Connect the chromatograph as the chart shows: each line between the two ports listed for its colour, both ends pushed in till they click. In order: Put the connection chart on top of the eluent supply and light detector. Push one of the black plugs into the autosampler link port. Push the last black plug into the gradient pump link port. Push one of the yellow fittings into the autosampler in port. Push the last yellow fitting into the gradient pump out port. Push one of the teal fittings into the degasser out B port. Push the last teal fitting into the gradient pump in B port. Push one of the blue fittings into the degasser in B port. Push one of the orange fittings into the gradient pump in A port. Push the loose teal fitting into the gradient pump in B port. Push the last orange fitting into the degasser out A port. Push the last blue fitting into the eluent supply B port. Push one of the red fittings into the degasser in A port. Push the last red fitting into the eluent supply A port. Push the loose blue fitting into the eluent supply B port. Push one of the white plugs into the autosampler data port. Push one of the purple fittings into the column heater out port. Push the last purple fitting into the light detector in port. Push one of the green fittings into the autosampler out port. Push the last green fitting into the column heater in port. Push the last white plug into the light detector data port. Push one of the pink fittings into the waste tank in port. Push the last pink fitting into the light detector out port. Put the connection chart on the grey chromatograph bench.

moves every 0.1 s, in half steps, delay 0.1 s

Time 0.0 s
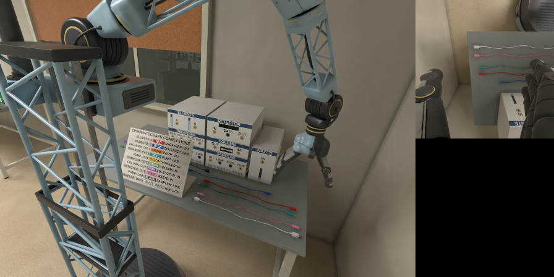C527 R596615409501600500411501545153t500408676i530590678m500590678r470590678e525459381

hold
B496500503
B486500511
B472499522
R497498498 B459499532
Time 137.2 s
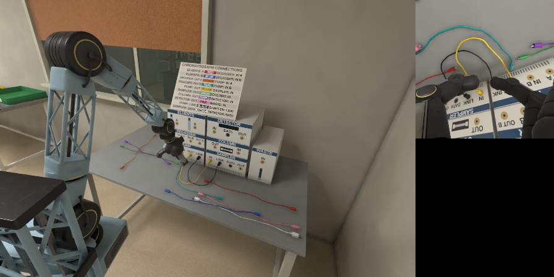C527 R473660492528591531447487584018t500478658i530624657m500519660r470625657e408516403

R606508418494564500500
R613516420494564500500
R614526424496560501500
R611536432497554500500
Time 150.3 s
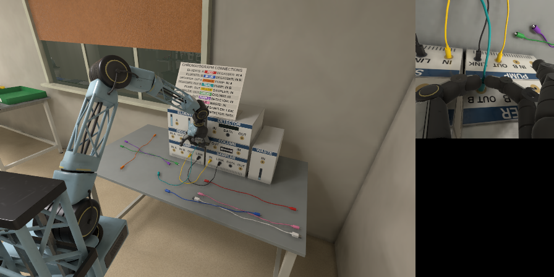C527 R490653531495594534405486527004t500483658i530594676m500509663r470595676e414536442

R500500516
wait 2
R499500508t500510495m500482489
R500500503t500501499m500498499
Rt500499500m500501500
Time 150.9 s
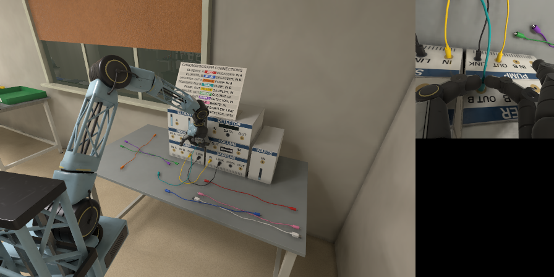C527 R490653531496594534405486527004t500482658i530594676m500509663r470595676e414536441

R500500503
Rt500498500m500502500
hold
R497494497t500495500i500502499m500505500r500502499
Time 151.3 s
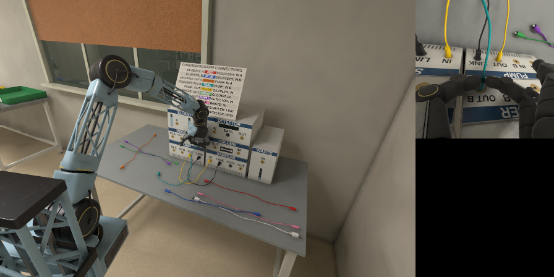C527 R490653532496594534405486526007t500481658i530594676m500511663r470595676e414536442

R495486491t500493500i500514493m500511498r500515492
R490474479t500492500i500517491m500511498r500517491
R485470471t500496500i500520488m500507498r500516490
R473474460499498498500i500517488m500502499r500516489
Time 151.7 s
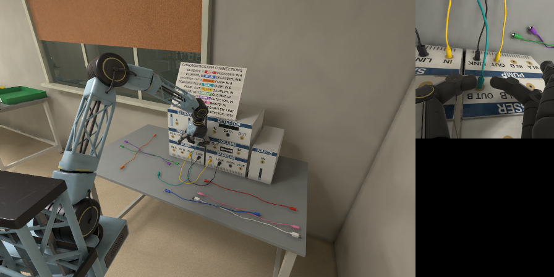C527 R488648528496594535405486526025t500474658i530611667m500521661r470611668e412532437

R456488450500496497500t500501500m500500499r500513490e469466453
R430502444500492497500t500502500i500507494
R407516443502490496500t500503500i500504497r500503497
R394528446502488496500r500504496
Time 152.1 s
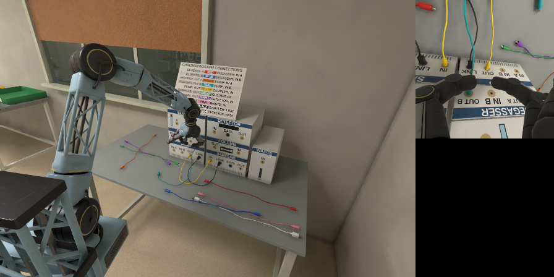C527 R474648517496593536403488521023t500475658i530624658m500521660r470621660e405524424

R388538452503486497500
R387550458503486497500r500505496e472478453
R389558462502488496500
R396566469502490496500r500503497
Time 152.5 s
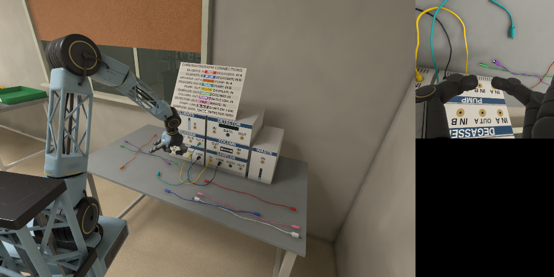C527 R450659508496593538401491512022t500476658i530625657m500521660r470624657e399519413

R410570473502492499500
R432572480
R451568487
R472556493
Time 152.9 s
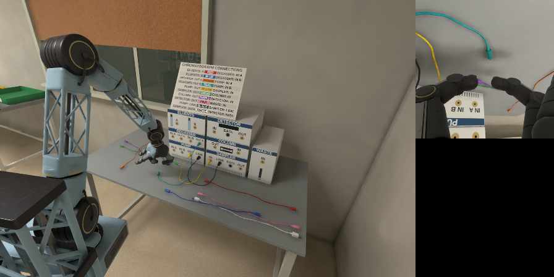C527 R435673503495592538401492508022t500476658i530624657m500521660r470625656e399520416

R488542495e509512529
R496524498
hold
hold
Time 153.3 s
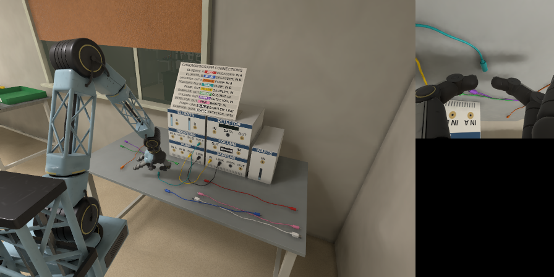C527 R433679503495592538401491508022t500476658i530624657m500521660r470625656e401522420

R500498500500498500500
hold
R500502500
R500518497
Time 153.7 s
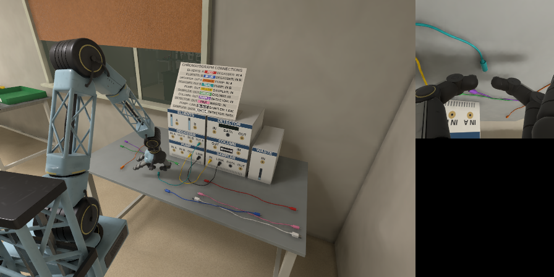C527 R433679503495592538401491508022t500476658i530624657m500521660r470625656e401522420

R500534494
R500536494e534512518
R500524497e546508504
R502518499e551506498
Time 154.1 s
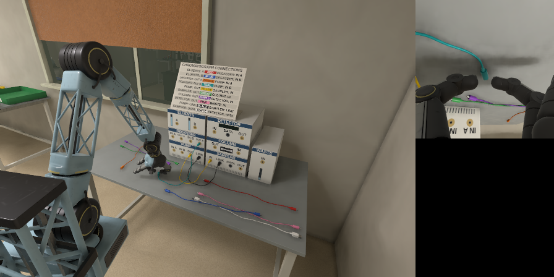C527 R433686502495592538401492508022t500476658i530624657m500521660r470625656e407524423

R502520499500498500500e556506497
R499520498e558508497
R499518498e563510496
R500520500501500502500e565512496
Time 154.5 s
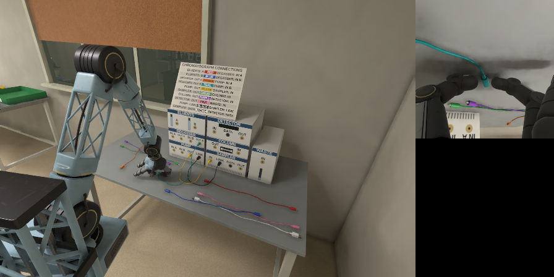C527 R433690502495593538401492507022t500476658i530624657m500521660r470625656e419525422

R501516502e554512495
R500508500e530506498
Re514504501
hold
